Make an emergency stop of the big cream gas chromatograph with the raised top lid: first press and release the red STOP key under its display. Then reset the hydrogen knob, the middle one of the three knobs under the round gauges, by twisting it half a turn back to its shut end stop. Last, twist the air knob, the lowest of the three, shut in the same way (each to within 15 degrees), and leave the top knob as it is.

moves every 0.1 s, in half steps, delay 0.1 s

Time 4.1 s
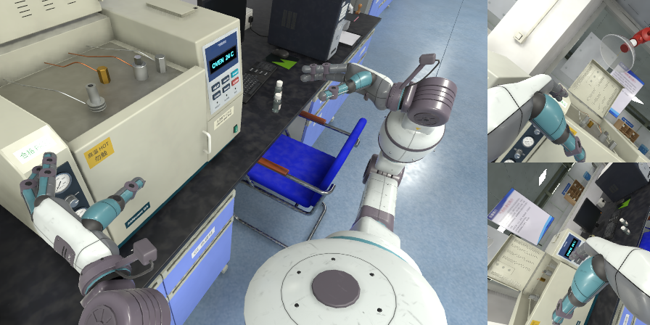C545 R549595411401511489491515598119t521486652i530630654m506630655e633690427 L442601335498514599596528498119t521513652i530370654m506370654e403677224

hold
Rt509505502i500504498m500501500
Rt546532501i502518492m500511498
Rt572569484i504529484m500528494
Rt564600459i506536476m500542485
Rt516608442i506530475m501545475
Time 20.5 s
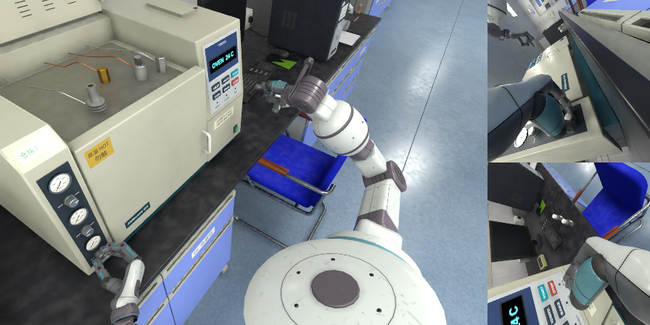C545 R522647485416514553544574550000t530555600i526559653m509555593e635696425 L415704350416500554447518417013t521462653i530427654m506429654e416697189

L503500503535500478500t501488497i499507498
L503498503549500472500t502486496i499507497e534584505
L501498502562500463500t502484495i499508497m500504498
L501496502572500455500t503482495i500509497e547610527
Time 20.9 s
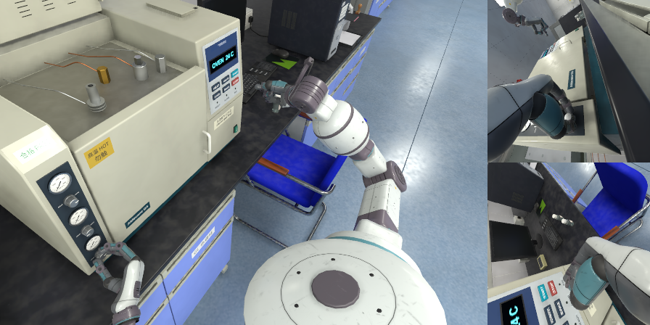C545 R522647485416514553544574550000t530555600i526559653m509555593e635696424 L415704350415500553452543424013t521462653i530427654m506430654e420709189

L503496503579500453500t502482495
L501496502581498453500e549610557
L502496501581498453500
L502496501581498453500e554600577
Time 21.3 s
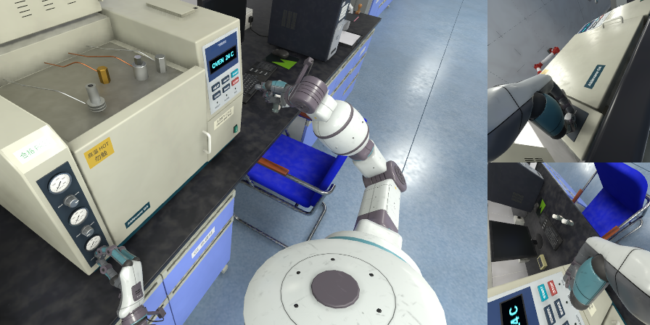C545 R522647485416514553544574550000t530555600i526559653m509555593e635696424 L415704350416501554475588459012t521462653i530428654m505430653e430731196

L502496501579498451500
L502494501579498451500e561590591
L502494501579498451500
L500494500579496453500e571578600
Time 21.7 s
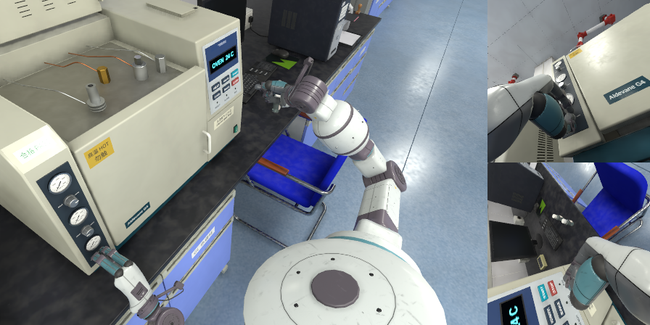C545 R522647485416514553544574550000t530555600i526559653m509555593e635696425 L415704350416501555509599513012t521462653i530428654m505431653e442750211

L501496498579496451500
L501496498579496451500e576560603
L501496498579498451500
L499496498577498450500e578544602
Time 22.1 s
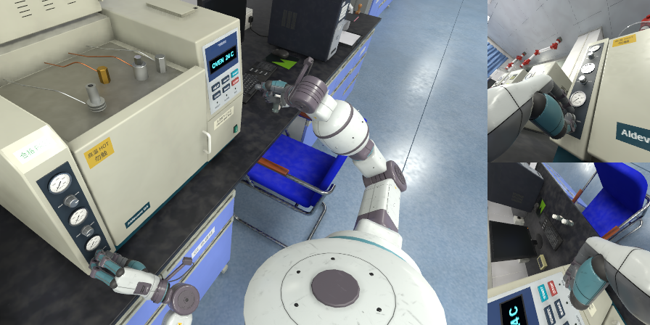C545 R522648485416514553544574550000t530555600i526559653m509555593e635696425 L415703350416500554540569561012t521462653i530428654m505430653e457764230

L499496498577498450500
L499498498577498452500e581530598
L499498498568498456500
L499498498555498463500e560510572
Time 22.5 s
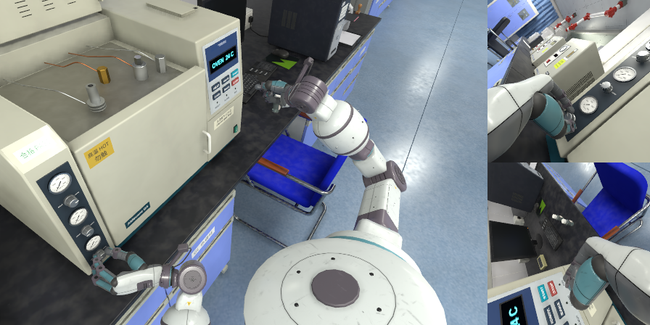C545 R522648485416514553544574550000t530555600i526559653m509555593e635696425 L415704349416499555554510583012t520462653i530428654m505430653e474773249

L501498498543498472500
L501500498530498481500
L501498498515498490500t505482495
hold
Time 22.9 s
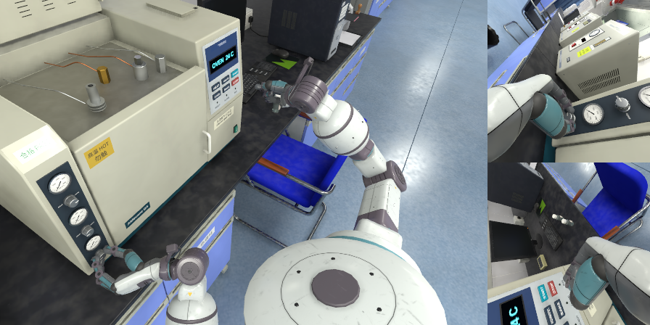C545 R522648485416514553544574550000t530555600i526559653m509555593e635696424 L415704349416500554552472581012t520462653i530428654m505430654e484775261

hold
L501500498t504487497i499506498m501504499
L502500499t501496499i500502499m500501499
L505500497t500501500i500499500m500499500
L507500496e496500493
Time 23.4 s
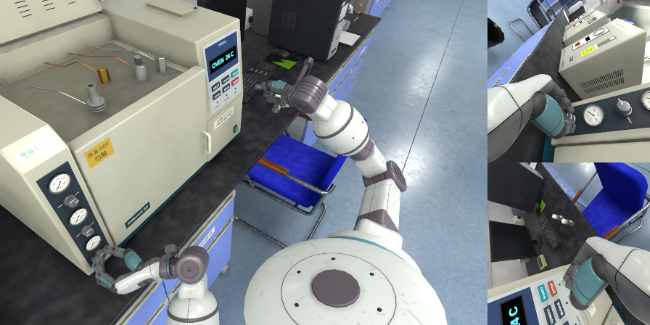C545 R522648485416514553544574550000t530555600i526559653m509555593e635696425 L415704349415500553551469580013t519462653i530428654m505429654e486775262

L517500492i500499500m500499500e499502487
L524500486t500501500i500499500m500499500e508506486
L539500477t500503500i500497500m500497500e519512482
L549502470t501506500i500492500m500490500e525514478
